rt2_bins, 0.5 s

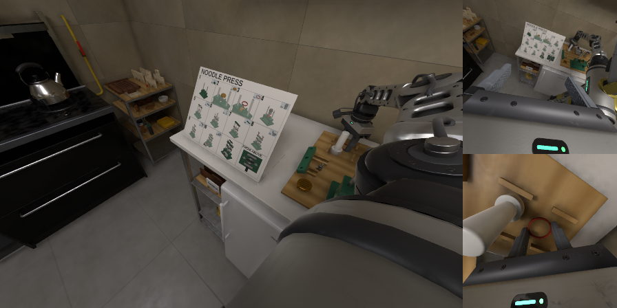R 187 -763 24, 0 0 -100, 76 -65 0, 45. L 357 214 558, 25 -83 -49, -96 -29 0, 110. Base. Head -42 43. Camera 102 -55 471, 54 -49 -68, -67 -74 0

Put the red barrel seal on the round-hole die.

0 130 131 167 128 128 131 165 128 128 128 128 128 128 0 128 128 128 128 128
